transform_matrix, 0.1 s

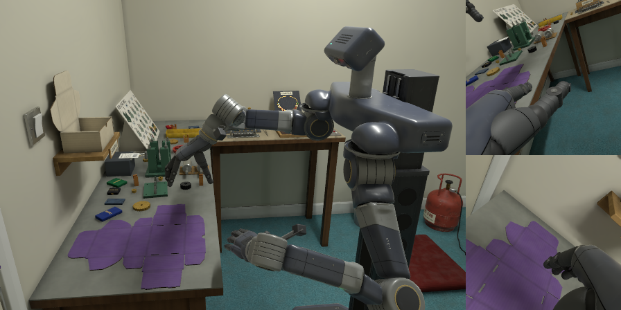R 531 33 1016, 0 0 -100, 100 0 0, 96, tips 15 -12 123, 21 106 124, 4 106 125, -13 107 122, -28 104 102. L 359 195 848, -17 -36 -91, -42 87 -27, 47, tips 76 -80 88, 26 -138 103, 4 -147 109, -16 -135 107, -35 -114 95. Base. Camera 492 1001 1466, -8 -93 -36, -100 9 0
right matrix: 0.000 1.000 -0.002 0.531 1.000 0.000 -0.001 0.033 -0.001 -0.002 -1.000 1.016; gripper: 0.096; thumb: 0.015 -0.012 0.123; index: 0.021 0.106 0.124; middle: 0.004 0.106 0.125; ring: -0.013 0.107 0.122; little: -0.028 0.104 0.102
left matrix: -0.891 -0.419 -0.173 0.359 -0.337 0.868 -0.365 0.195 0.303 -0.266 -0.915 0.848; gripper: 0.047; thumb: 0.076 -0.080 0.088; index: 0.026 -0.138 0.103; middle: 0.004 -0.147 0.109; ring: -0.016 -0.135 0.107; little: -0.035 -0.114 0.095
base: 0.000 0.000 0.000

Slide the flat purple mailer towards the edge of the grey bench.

right matrix: 0.000 1.000 -0.002 0.531 1.000 0.000 -0.002 0.033 -0.002 -0.002 -1.000 1.016
left matrix: -0.891 -0.419 -0.173 0.359 -0.337 0.868 -0.365 0.195 0.303 -0.267 -0.915 0.848; gripper: 0.029; thumb: 0.058 -0.103 0.074; index: 0.027 -0.143 0.097; middle: 0.005 -0.154 0.102; ring: -0.018 -0.144 0.098; little: -0.040 -0.123 0.086
